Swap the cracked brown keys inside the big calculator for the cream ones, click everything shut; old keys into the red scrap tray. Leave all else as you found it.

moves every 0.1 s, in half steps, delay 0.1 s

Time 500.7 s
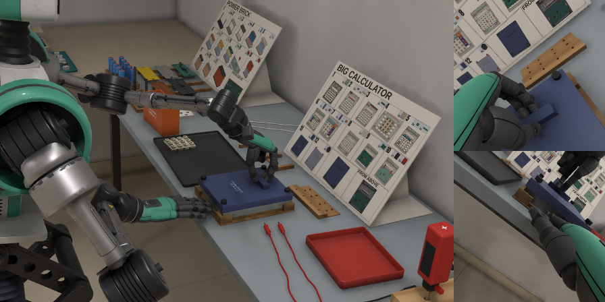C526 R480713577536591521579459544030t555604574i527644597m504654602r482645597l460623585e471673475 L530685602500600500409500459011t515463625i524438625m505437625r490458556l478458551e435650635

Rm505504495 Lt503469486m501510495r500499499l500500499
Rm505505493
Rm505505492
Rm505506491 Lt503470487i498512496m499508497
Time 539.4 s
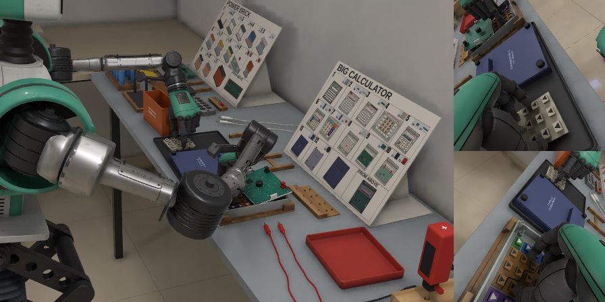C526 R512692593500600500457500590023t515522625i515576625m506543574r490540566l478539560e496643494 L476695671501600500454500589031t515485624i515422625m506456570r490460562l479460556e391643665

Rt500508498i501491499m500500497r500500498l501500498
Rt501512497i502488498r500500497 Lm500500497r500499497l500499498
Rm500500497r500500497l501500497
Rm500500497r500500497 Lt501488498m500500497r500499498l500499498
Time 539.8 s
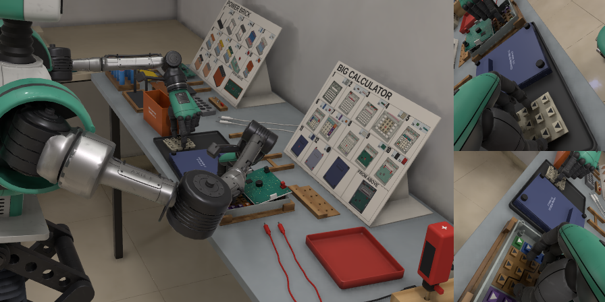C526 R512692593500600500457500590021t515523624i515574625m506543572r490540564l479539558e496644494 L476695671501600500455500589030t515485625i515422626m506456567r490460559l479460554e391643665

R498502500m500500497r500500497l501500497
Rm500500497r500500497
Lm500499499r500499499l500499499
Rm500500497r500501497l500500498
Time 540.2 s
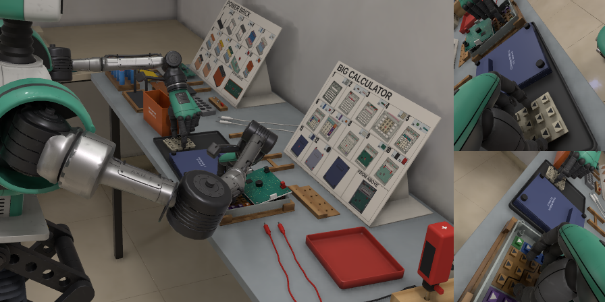C526 R512692593500600500457500590021t515523624i515574625m506543568r490540560l479539555e496644494 L476695671501600500455500589030t515485624i515422626m506456564r490459557l478459552e391643665

hold
Rm500500497r500501497l500501498 Lm500499499r499499499
hold
R498500500 L500500500
R498498500m500501499r499501499l500501499 L500498500
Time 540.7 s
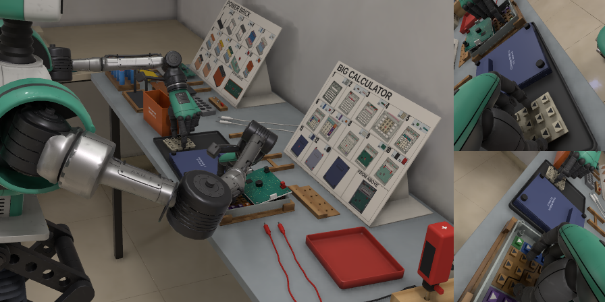C526 R512692593500600500457500590021t515523624i515574625m506543564r490541557l479540552e496644494 L476695671501600500455501589031t515485624i515422626m506455563r490457556l478458551e391643665

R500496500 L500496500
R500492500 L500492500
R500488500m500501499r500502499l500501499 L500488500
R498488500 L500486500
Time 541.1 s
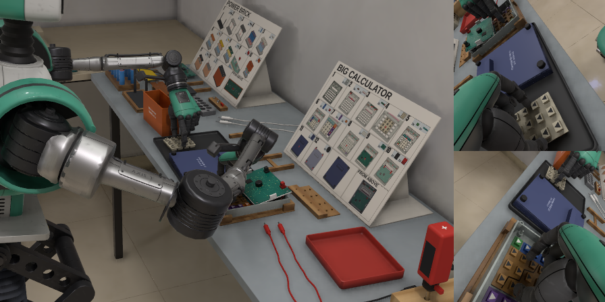C526 R512691593500600500457500590022t515523624i516574625m506544563r490542556l478541551e496643494 L476694671500600500454500589031t515484624i515422626m506455562r490457556l478458551e391643665

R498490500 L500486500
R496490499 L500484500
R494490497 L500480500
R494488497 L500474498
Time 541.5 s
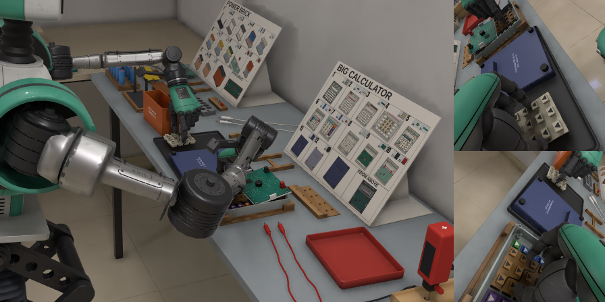C526 R511689593500600500457500590022t515523624i516574625m506545563r490543556l478542551e496643494 L476691671500600500455500589031t515484624i515422626m506455562r490457556l478458551e391642665

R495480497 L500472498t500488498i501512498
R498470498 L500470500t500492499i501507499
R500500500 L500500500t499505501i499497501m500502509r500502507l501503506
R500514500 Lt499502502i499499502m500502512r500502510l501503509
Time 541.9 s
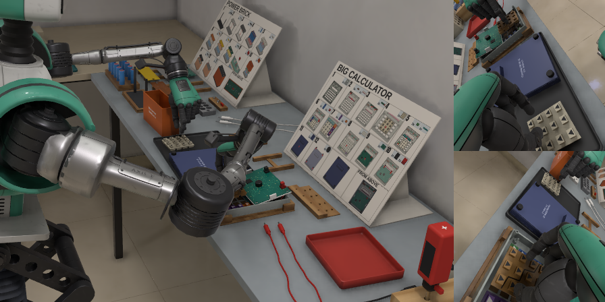C526 R510685592500600500457500590022t515523624i516574625m506545563r490543556l478542551e497641493 L477685671501600500455500589009t516470622i516437624m506455563r490458556l478458551e391640666

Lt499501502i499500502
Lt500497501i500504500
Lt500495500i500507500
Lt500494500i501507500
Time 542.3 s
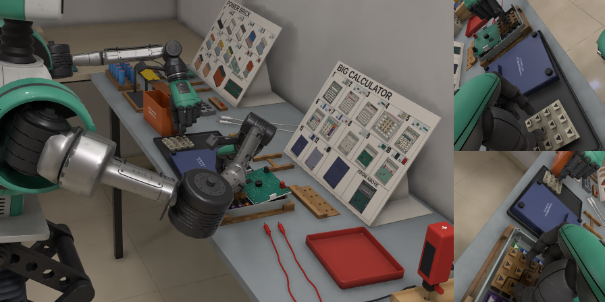C526 R510687592500600500457500590022t515523624i516574625m506545563r490543556l478542551e496642493 L477687671500600500455500589010t515472625i515436626m506457574r490459566l479461560e391641666

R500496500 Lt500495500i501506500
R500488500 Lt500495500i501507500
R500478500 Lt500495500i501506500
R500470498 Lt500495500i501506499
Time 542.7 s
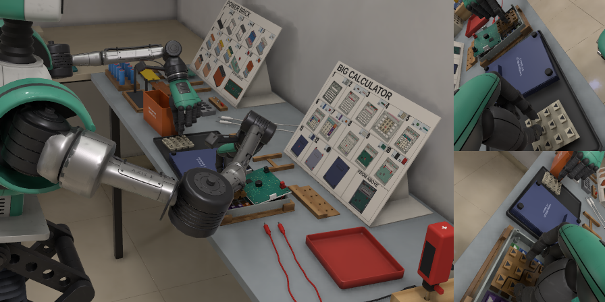C526 R510686592500600500457500590022t515523624i516574625m506545563r490543556l478542551e496642493 L477687671500600500455500589000t515465625i516444626m506457574r490459566l479461560e391641666

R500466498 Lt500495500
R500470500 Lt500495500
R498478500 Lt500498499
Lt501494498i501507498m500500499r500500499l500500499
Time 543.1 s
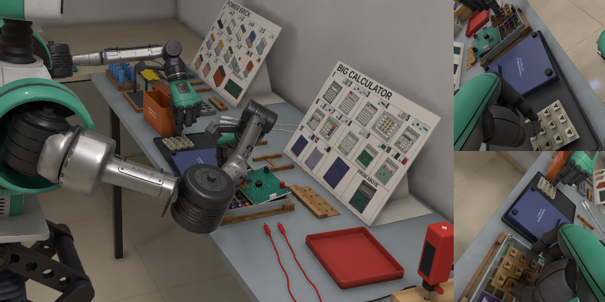C526 R510679592500600500457500590022t515523624i516574625m506545563r490543556l478542551e497640493 L476687671500600500455500589000t515461625i517448626m506457574r490459566l479461560e391641666

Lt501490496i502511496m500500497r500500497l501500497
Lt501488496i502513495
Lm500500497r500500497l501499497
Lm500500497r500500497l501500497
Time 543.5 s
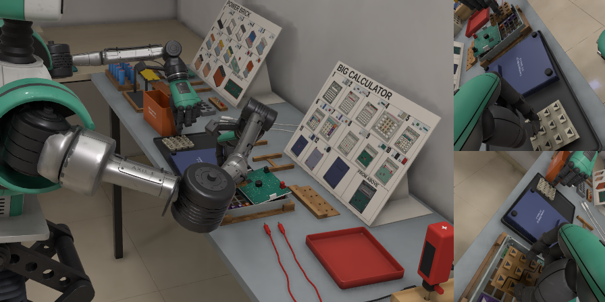C526 R510679592500600500457500590022t515523624i516574625m506545563r490543556l478542551e497639493 L476687671500600500455500589000t515460624i518450625m506457572r490459563l479461557e391641666

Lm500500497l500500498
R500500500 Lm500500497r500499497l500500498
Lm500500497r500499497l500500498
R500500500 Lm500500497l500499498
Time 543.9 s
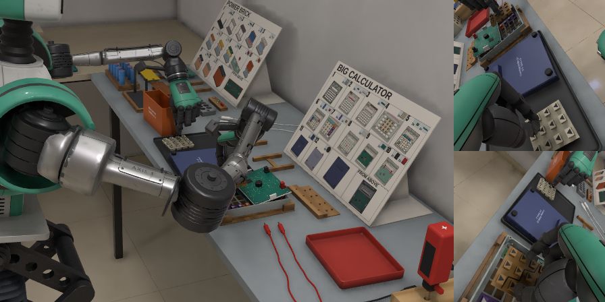C526 R510679592500600500457500590022t515523624i516574625m506545563r490543556l478542551e497639493 L476687671500600500455500589000t515460624i518450625m506456568r490459560l479461554e391641666

Lm500500497r500499497l500499498
Lm500500497
Lm500499498
Lt501493497i500507497m500499500r500500501
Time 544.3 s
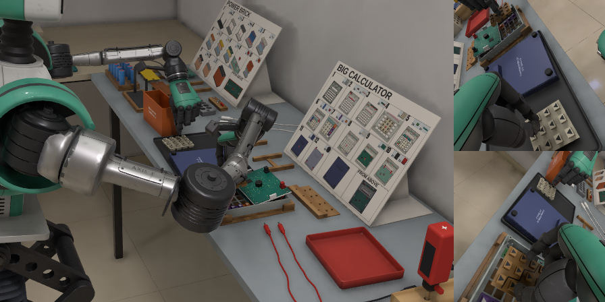C526 R510679592500600500457500590022t515523624i516574625m506545563r490543556l478542551e497639493 L476687671500600500455500589000t515460624i518450625m507456564r490458557l478460552e391641666

Lt500508500i498491501m500500505l501501502
Lt500523501i498478501m500499507r500501505l501501506
Lt500526501i498475501m500499507l500501505
Lt500519500i499478500m500500502r500503505
Li500488499m500500502r500502504l500500502
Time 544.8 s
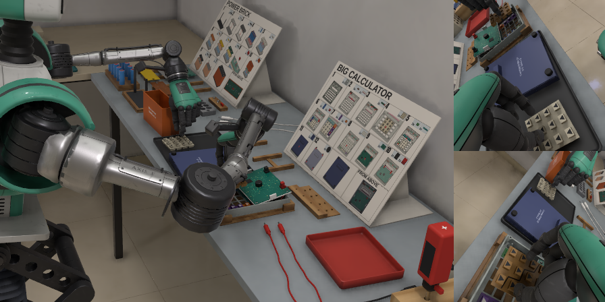C526 R510679592500600500457500590022t515523624i516574625m506545563r490543556l478542551e497639493 L476687671500600500455500589020t515478625i515431626m507455570r490459561l479461556e391641666

Lm500501503r500501503
Ll501500502
Lr500499501
Lr500499501
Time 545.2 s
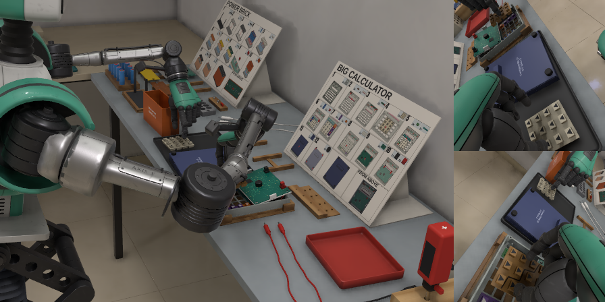C526 R510679592500600500457500590022t515523624i516574625m506545563r490543556l478542551e497639493 L476687671500600500455500589034t515487624i515420625m507456574r490461565l479461559e391641666

hold
L498504498
L498506498
L498506500
hold
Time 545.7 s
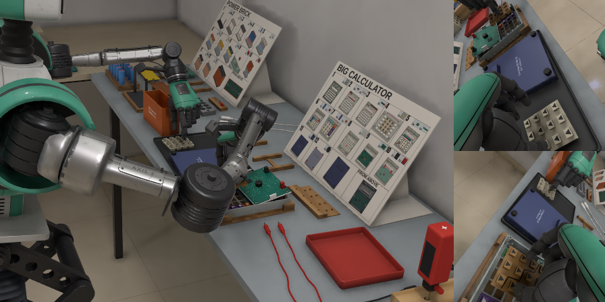C526 R510679592500600500457500590022t515523624i516574625m506545563r490543556l478542551e497639493 L476688671500600500455500589034t515487624i515420625m507456574r490460566l479461559e390641665

hold
L500502500
L494512503
L491524507
L493524507
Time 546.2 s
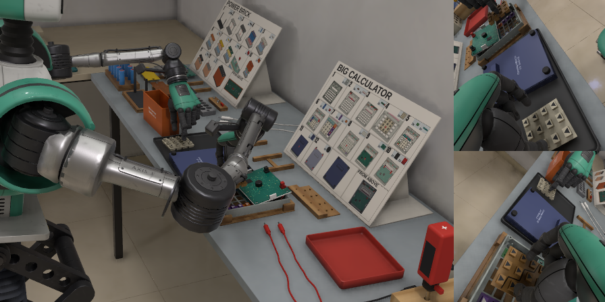C526 R510679592500600500457500590022t515523624i516574625m506545563r490543556l478542551e497639493 L476689671500600500455500589034t515487624i515420625m507456574r490460566l479461559e390642665

L496518503
L500512500
L500508498
L500504498
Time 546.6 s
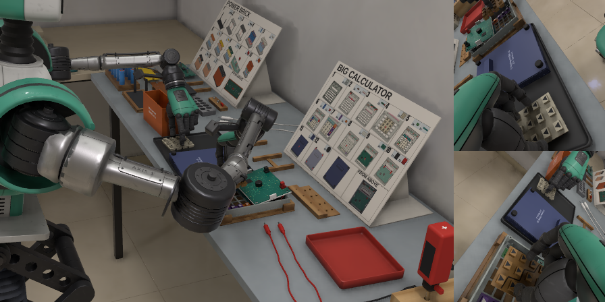C526 R510679592500600500457500590022t515523624i516574625m506545563r490543556l478542551e497639493 L475694672500600500454500589034t515487624i515419625m507456574r490460566l479461559e390643665

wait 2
L500500500
hold
L500502500
hold
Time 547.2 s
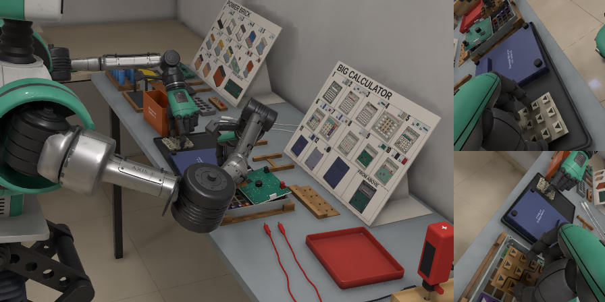C526 R510679592500600500457500590022t515523624i516574625m506545563r490543556l478542551e497639493 L475694672500600500454500589034t515487624i515419625m507456574r490460566l479461559e390643665

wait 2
L500502500t501495500i500505500
hold
Lt500499500i500501500
Lt500495500i500504500
Lt501491499i501509499m500500497r500500497l500500498
Lt501488499i501512499
Lm500500497r500500497l501500497
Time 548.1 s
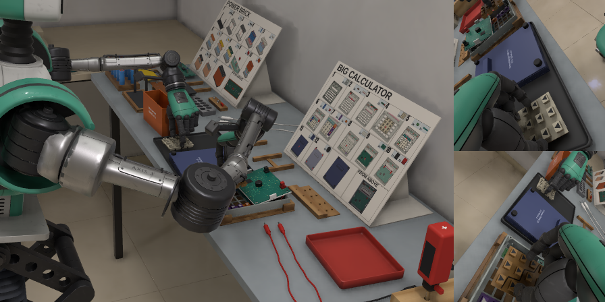C526 R510679592500600500457500590022t515523624i516574625m506545563r490543556l478542551e497639493 L475695672501600500455500589031t515485625i515421625m507456572r490460564l479461558e390643665

Lt501487498i501512498m500500497r500500497
Lm500500497r500500497l501499497
Lm500500497r500500497
hold
Li501512499m500500497r500499497l500500498
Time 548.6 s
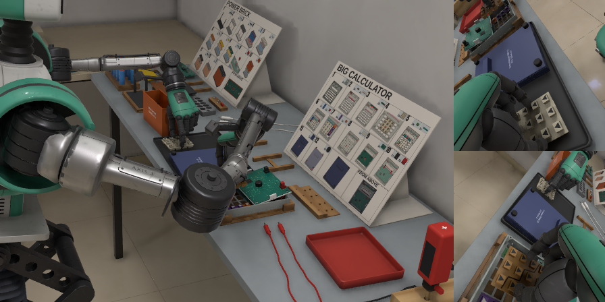C526 R510679592500600500457500590022t515523624i516574625m506545563r490543556l478542551e497639493 L475695672501600500455500589031t515485624i515422625m507456568r490460560l479460554e390643665

hold
Lm500500497l500500498
hold
L500498500t500488498m500499498r499499499l500499499
hold
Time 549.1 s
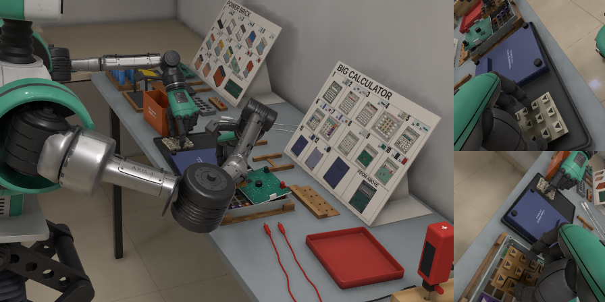C526 R510679592500600500457500590022t515523624i516574625m506545563r490543556l478542551e497639493 L475695672501600500455500589030t515484624i515422625m507456564r491459557l479460552e390643665

L498496500
L498492500r500499499l500499499
L500488498
L500486498
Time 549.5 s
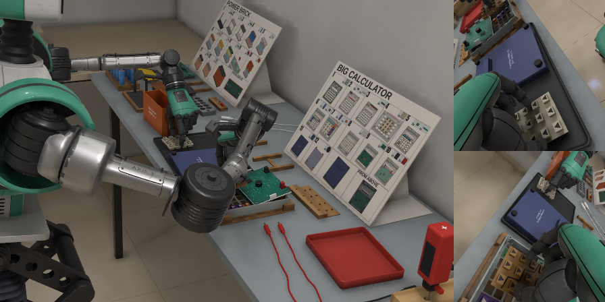C526 R510679592500600500457500590022t515523624i516574625m506545563r490543556l478542551e497639493 L475694672500600500454500589031t515484624i515422625m507455563r490458556l478458551e390643665

L500484500
L500482500
L500478500
L500474500
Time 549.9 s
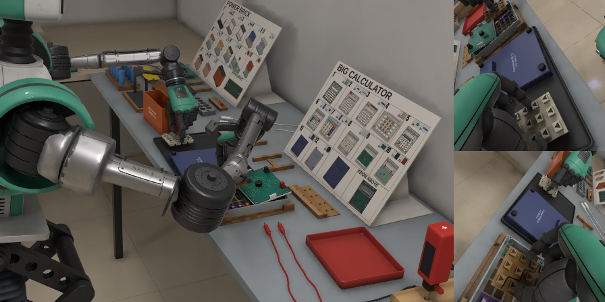C526 R510679592500600500457500590022t515523624i516574625m506545563r490543556l478542551e497639493 L475690672500600500455500589031t515484624i515422625m507455563r490458556l478458551e390642665

L500472500
L500470500
L500470500
L500472500
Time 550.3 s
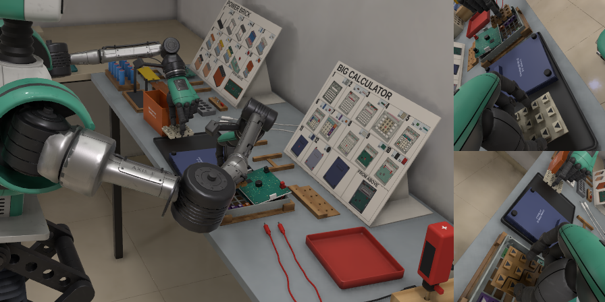C526 R510679592500600500457500590022t515523624i516574625m506545563r490543556l478542551e497639493 L475684672501600500455500589031t515484624i515422625m507455563r490458556l478458551e389640666

L500480500
L500490500
hold
hold
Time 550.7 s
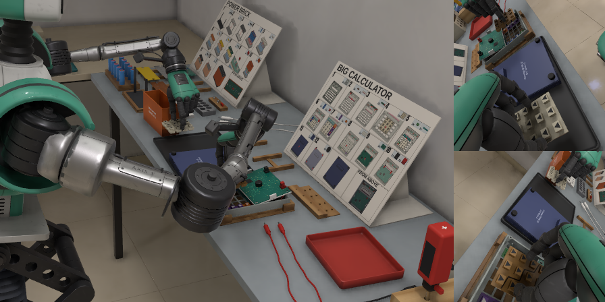C526 R510679592500600500457500590022t515523624i516574625m506545563r490543556l478542551e497639493 L475681672500600500455500589031t515484624i515422625m507455563r490458556l478458551e390639666

R524500483500508500500 L511498474
R549500463500518500500 L521498447
R571502446500526500500 L532500425500502500500
R582502436500528500500 L537500416
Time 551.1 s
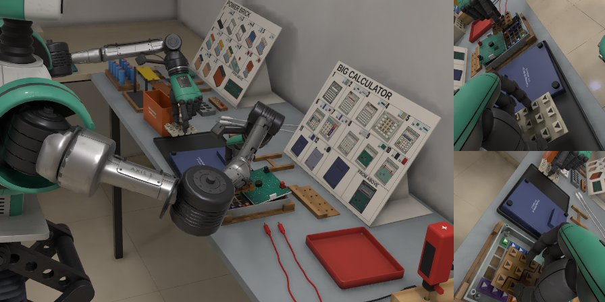C526 R517679587500600500465500594022t515523624i516574625m506545563r490543556l478542551e497639490 L478681665500600500455500589031t515484624i515422625m507455563r490458556l478458551e390640666

R586502434500530500500 L538498410500502498500e523506495
R586502435500530500500 L538498410
R586502435500532498500 L538498410500502500500
R586502435500532498500e498486474 L538498410500502500500
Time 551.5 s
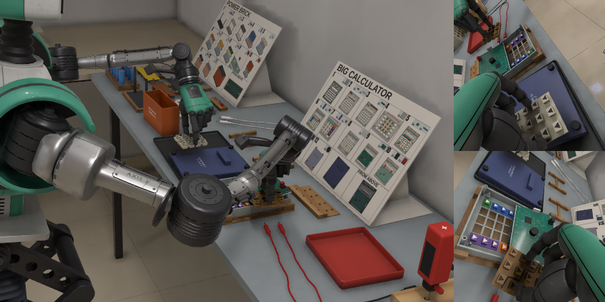C526 R535680573500600500487500599022t515523624i516574625m506545563r490543556l478542551e496638481 L486681646500600500456500590031t515484624i515422625m507455563r490458556l478458551e395642664

R588502433498530500500 L540498408
R588502433498530500500 L540498408498502498500
R586502435500530498500 L538500410
R586502437500530498500 L538500410500502498500
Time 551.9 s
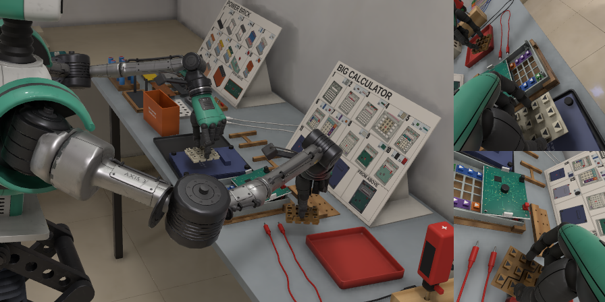C526 R554680559499600500510500600022t515523624i516574625m506545563r490543556l478542551e496636477 L495681626500600500457500591031t515484624i515422625m507455563r490458556l478458551e404646660

R580506438500530498500 L538498410
R571510446500526498500 L538498410500502500500
R553524458498520498500 L538498412
R535536475498512498500 L536502414e552502467
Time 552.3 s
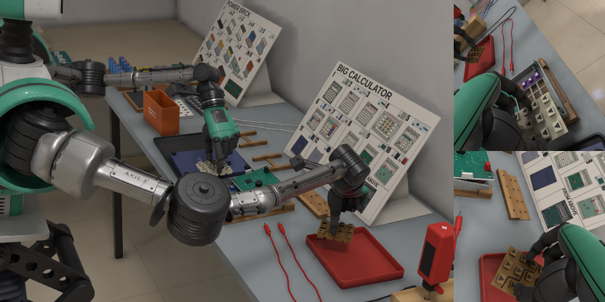C526 R570682547500600501530500595022t515523624i516574625m506545563r490543556l478542551e496636477 L503681607500600500459500591031t515484624i515422625m507455563r490458556l478458551e416648654

R514542488500506498500e501508508 L529510429500502498500e540502470
R504540497 L521518449e527506474
R500528500 L510522472
R496518501 L503524490
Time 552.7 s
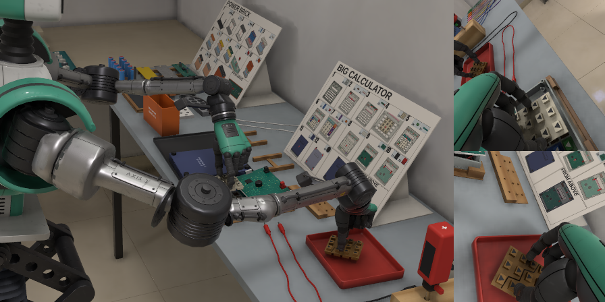C526 R574690545500600500534500594022t515523624i516574625m506545563r490543556l478542551e496637479 L509684593500600500460500592031t515484624i515422625m507455563r490458556l478458551e425649647

R498506500 L500514498
hold
hold
hold
L504506501
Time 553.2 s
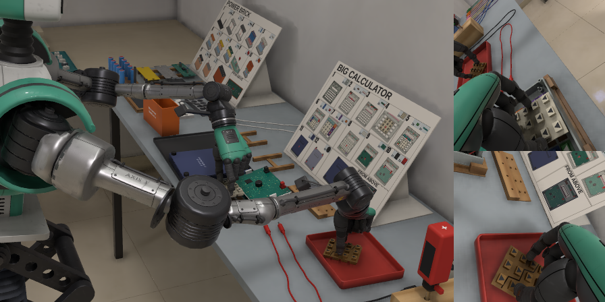C526 R574692545500600500534500594022t515523624i516574625m506545563r490543556l478542551e496638480 L509686593501600500460500591031t515484624i515422626m507455563r490458556l478458551e425650646

L508514501500498500500
L508518501
L506516503500498502500
L505514503
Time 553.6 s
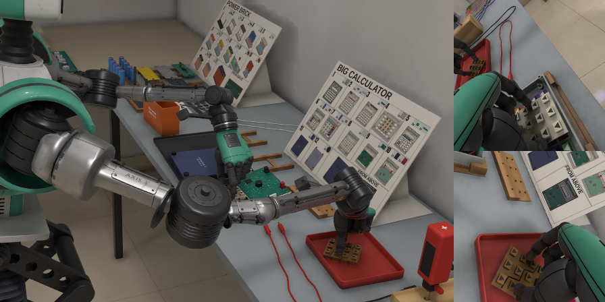C526 R574692545500600500534500594022t515523624i516574625m506545563r490543556l478542551e496638480 L511689593500600500459500591031t515484624i515422626m507455563r490458556l478458551e425651645

L504512501
L502508500
L502506502
L504504501
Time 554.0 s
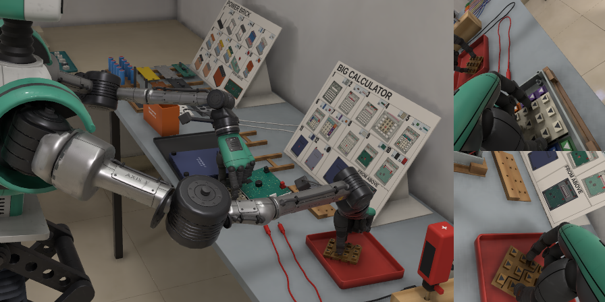C526 R574692545500600500534500594022t515523624i516574625m506545563r490543556l478542551e496638480 L512692593500600500458500591031t515484624i515422626m507455563r490458556l478458551e426652644

L504504501
L502504502
L500504502
L500506500
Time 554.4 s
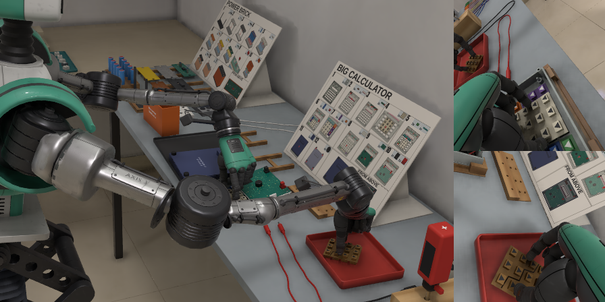C526 R574692545500600500534500594022t515523624i516574625m506545563r490543556l478542551e496638480 L512693594500600500458500591030t515484624i515422626m507455563r490458556l478458551e426652643

L500506500
hold
hold
hold
Rt501510498i500491499m500500501r500500501l500500501 Lt500494499i500506499
